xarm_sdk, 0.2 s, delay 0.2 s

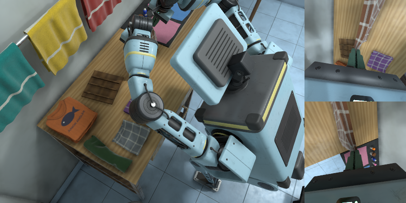R 630 -180 1017, 37 -1 -93, 93 0 37, 2. L 631 36 1019, 38 0 -93, -93 0 -38, 2. Base. Camera 180 563 1811, 26 -40 -88, -86 -51 -2
right.set_servo_cartesian([629.7, -180.4, 1017.2, 158.1, 0.4, 89.9])
right.set_gripper_position(19)
left.set_servo_cartesian([630.6, 36.3, 1018.9, -157.9, -0.1, -90.3])
left.set_gripper_position(19)
base.move(0.0, 0.0, 0.0)

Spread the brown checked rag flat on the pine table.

right.set_servo_cartesian([581.4, -180.8, 973.0, 160.8, 0.2, 89.9])
right.set_gripper_position(35)
left.set_servo_cartesian([582.9, 37.3, 975.1, -160.4, -0.2, -90.3])
left.set_gripper_position(27)
